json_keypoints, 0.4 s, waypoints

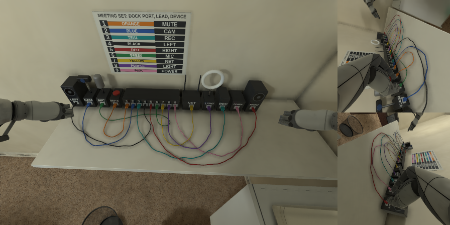R 519 -483 155, 63 -14 -77, 22 98 0, 8, tips 16 33 134, 17 68 135, 7 47 80, -11 43 71. L 560 436 156, 64 8 -77, -13 99 0, 8, tips 16 -33 134, 17 -68 135, 7 -47 80, -11 -44 72. Base. Head 0 47. Camera 133 0 632, 68 0 -73, 0 -100 0
{"right": {"points": [443.9, -466.0, 247.3, 516.2, -496.3, 155.4, 522.3, -468.8, 155.4], "thumb": [15.7, 33.3, 134.4], "index": [16.5, 68.1, 135.2], "middle": [7.0, 47.3, 80.1], "ring": [-10.7, 43.3, 71.0]}, "left": {"points": [483.6, 425.3, 247.9, 558.4, 449.2, 156.1, 562.0, 421.8, 156.1], "thumb": [15.7, -33.5, 134.2], "index": [16.5, -67.8, 135.3], "middle": [7.0, -46.8, 80.2], "ring": [-10.8, -43.8, 71.6]}, "base": [0.0, 0.0, 0.000], "head": [-0.001, 0.819]}

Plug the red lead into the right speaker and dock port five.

{"right": {"points": [443.8, -466.0, 247.3, 514.1, -505.5, 155.4, 524.3, -459.6, 155.5], "thumb": [13.2, 19.5, 133.5], "index": [15.7, 82.2, 135.2], "middle": [7.0, 47.5, 79.6], "ring": [-10.7, 43.3, 71.1]}, "left": {"points": [483.6, 425.3, 247.9, 557.2, 458.6, 156.2, 563.2, 412.3, 156.1], "thumb": [13.2, -19.4, 134.3], "index": [15.7, -82.3, 135.3], "middle": [6.9, -46.8, 80.4], "ring": [-10.8, -43.8, 71.7]}, "base": [0.1, 0.0, 0.000], "head": [-0.002, 0.819]}
